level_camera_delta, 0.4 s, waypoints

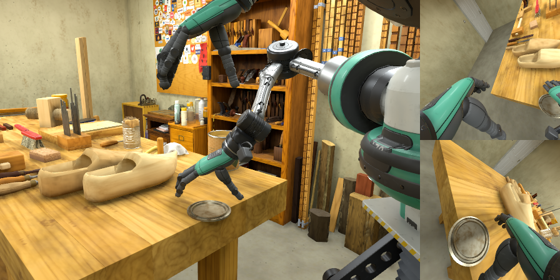R -3 338 748, 1 98 17, -99 -1 11, 96, tips 14 -31 113, 21 126 110, 4 124 113, -13 122 111, -30 113 96. L -17 33 555, 0 100 0, 100 0 0, 96, tips 15 12 123, 21 -106 124, 4 -106 125, -13 -107 122, -28 -104 102. Camera 355, 0 24 97, 100 0 0

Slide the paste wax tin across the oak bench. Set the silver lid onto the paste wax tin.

R499497501500501501500t501494493i500503497m500506495r500509494l499513487 L500502500501501501500t500498501i500502501m500503500r500503500l500502501
